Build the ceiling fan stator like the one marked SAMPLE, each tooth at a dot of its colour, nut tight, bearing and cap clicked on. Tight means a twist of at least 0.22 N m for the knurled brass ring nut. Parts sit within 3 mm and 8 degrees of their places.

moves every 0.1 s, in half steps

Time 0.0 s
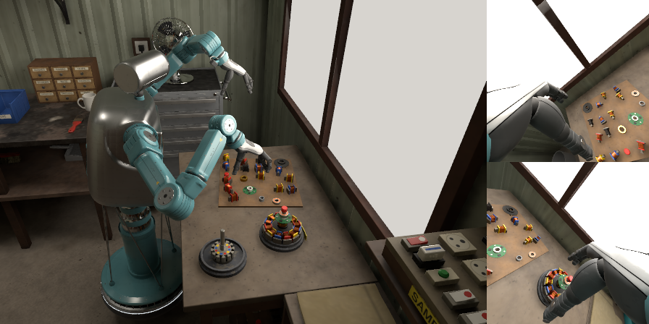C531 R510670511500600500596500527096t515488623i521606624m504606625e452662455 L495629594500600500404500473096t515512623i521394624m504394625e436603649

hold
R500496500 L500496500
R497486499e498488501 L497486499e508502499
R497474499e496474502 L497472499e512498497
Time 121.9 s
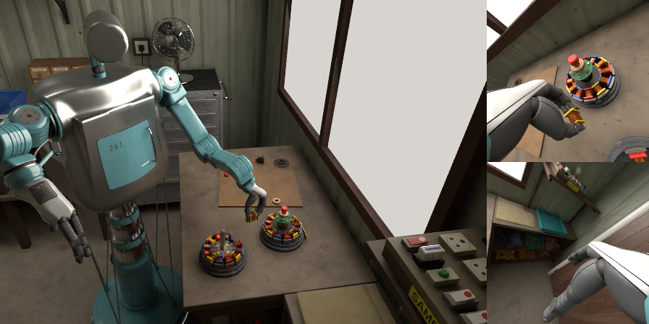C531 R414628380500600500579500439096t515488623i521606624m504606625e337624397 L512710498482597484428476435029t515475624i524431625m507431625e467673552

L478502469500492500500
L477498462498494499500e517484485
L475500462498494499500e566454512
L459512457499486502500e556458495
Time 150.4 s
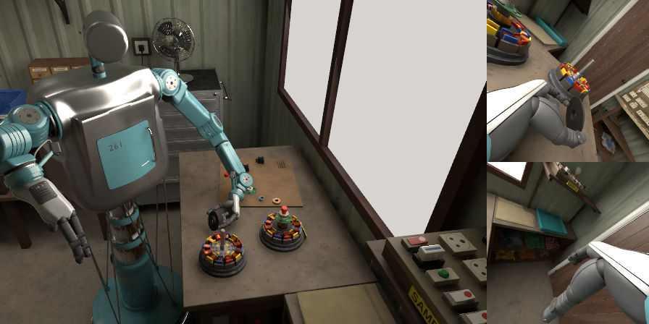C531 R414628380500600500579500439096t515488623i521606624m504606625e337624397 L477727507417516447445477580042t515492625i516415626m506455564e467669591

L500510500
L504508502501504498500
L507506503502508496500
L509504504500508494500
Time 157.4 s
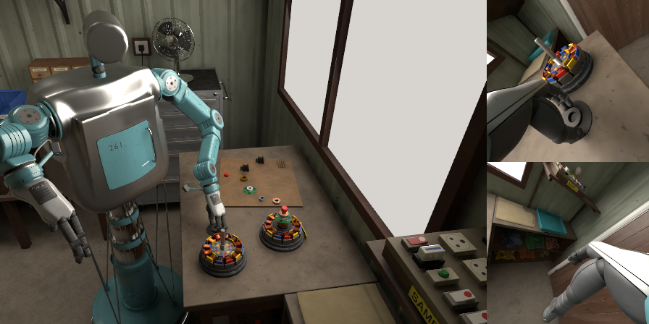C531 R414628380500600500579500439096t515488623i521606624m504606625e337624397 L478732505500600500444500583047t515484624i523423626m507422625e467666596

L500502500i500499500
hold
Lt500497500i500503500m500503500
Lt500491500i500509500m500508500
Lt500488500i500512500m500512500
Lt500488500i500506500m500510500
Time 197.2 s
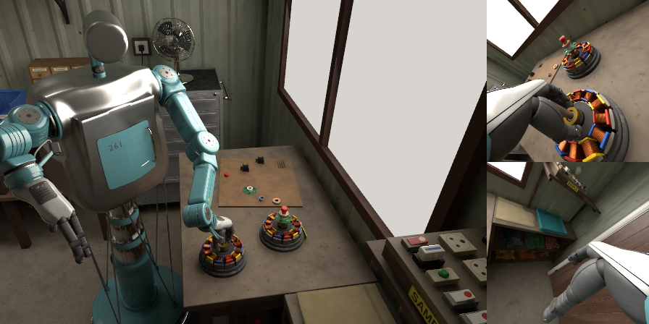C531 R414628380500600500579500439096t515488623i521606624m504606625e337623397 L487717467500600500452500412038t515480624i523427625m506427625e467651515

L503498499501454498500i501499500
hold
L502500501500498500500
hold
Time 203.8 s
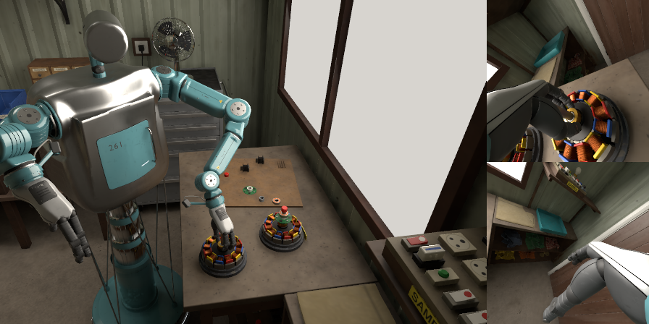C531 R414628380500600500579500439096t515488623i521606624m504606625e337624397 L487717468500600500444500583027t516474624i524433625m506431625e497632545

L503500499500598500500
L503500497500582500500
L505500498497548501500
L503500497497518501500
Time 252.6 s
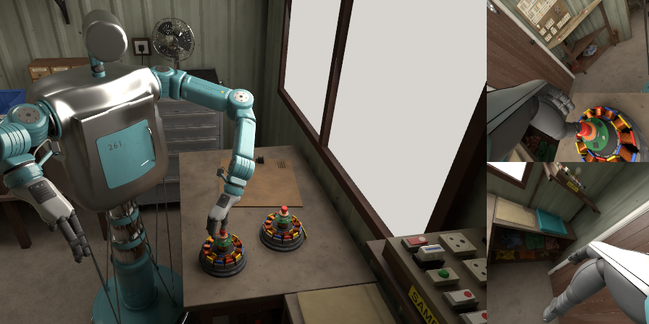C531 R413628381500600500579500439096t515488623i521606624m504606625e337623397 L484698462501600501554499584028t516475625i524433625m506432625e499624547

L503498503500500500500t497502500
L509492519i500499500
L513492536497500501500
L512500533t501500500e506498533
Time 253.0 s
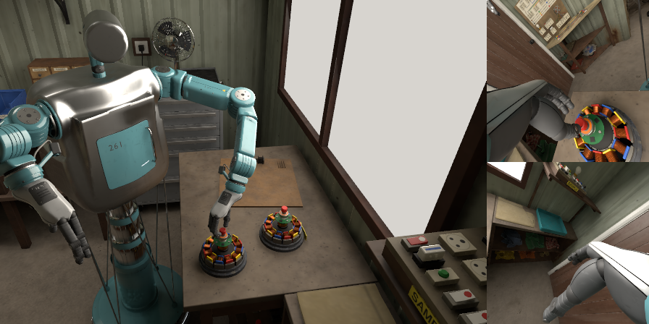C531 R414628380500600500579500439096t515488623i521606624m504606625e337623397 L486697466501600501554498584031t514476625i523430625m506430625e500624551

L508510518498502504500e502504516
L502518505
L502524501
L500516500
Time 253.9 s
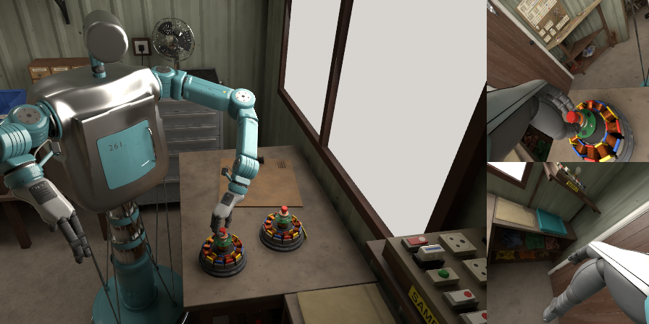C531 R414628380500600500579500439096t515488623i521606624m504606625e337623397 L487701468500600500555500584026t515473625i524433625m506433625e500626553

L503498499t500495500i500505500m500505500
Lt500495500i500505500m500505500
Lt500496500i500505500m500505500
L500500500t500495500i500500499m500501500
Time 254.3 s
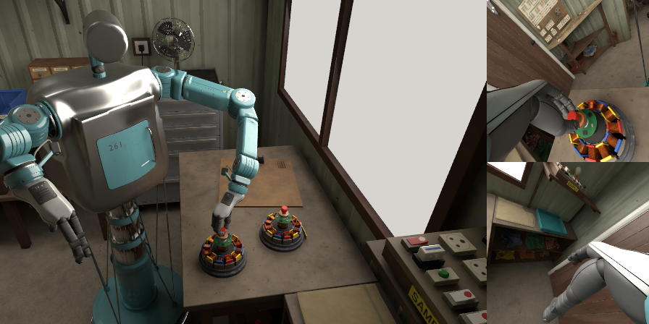C531 R414628380500600500579500439096t515488623i521606624m504606625e337623397 L487700468500600500554500584017t515468625i524436625m506437626e500626553

Lt500497499i500503499m500502499
Lt501490497i499506499m500505498
L500498500t502485494i499510497m500509496
L500496500t502483494i498511497m500510496
Lt501483494
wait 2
L500498500t501491497i499505498m499505498
L499498502t501500500i501500500m500501500
L500492504t500501500i500499500m500499500
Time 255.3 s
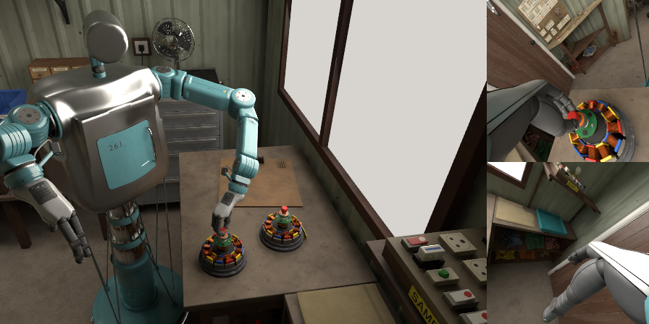C531 R414628380500600500579500439096t515488623i521606624m504606625e337623397 L487700468500600499554500584015t515467624i524437626m506438626e500626553

L499480513t500501500i500498500m500498500
L497462538t500502500i499498500m500498499
L496450568t500503500i500497500m500499499
L498444599t500509500i500493500m500493500e507456600
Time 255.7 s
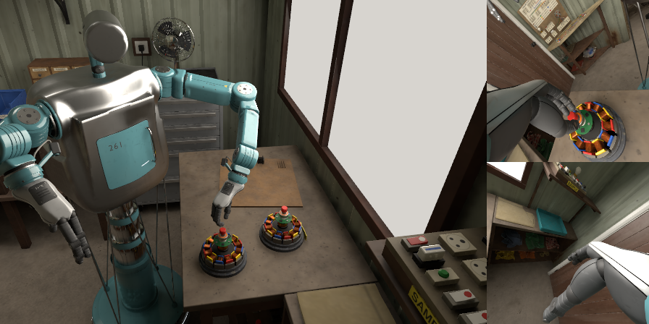C531 R414628380500600500579500439096t515488623i521606624m504606625e337623397 L487693476500600499554500584020t515469624i524434626m506435625e502621562

L496446621502502501500t500514500i500488500m500488500e496458620
L494452625t500514500i500488500m500488500e484468623
L495464612
L497478581
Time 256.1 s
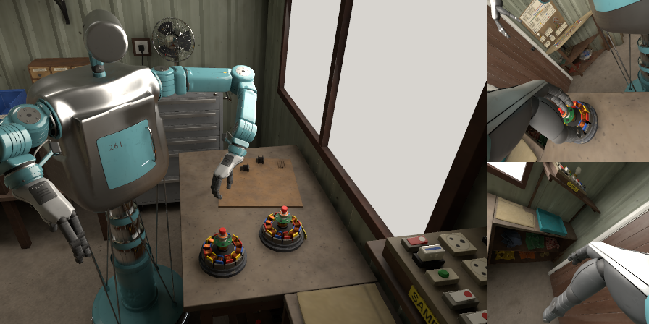C531 R414628380500600500579500439096t515488623i521606624m504606625e337623397 L486683501501600499555500584047t515484624i524422626m507422625e499614588

L497488550
L497496523
L500500506
hold
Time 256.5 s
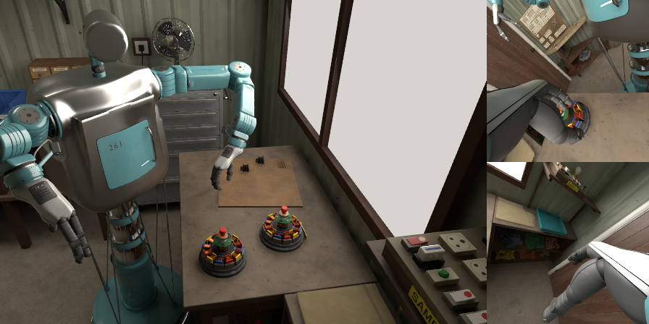C531 R414628380500600500579500439096t515488623i521606624m504606625e337623397 L486681507500600500555500584050t515485624i524421626m507421625e497613594

hold
hold
hold
hold
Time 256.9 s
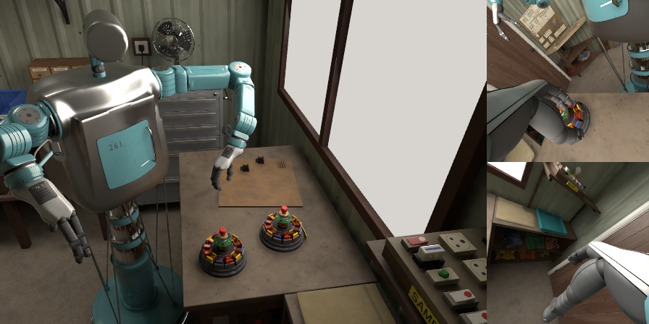C531 R414628380500600500579500439096t515488623i521606624m504606625e337623397 L486681507500600500555500584050t515485624i524421626m507421625e497613594

hold
hold
hold
hold
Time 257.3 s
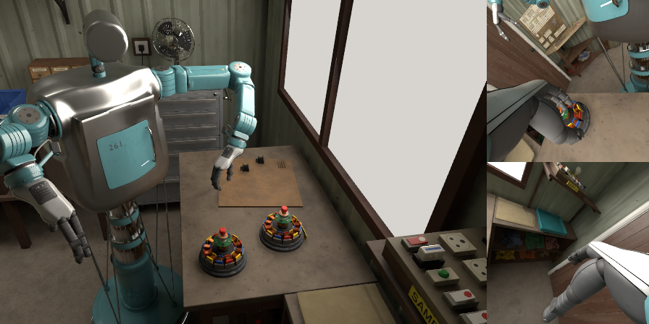C531 R414628380500600500579500439096t515488623i521606624m504606625e337623397 L486681507500600500555500584050t515485624i524421626m507421625e497613594

done
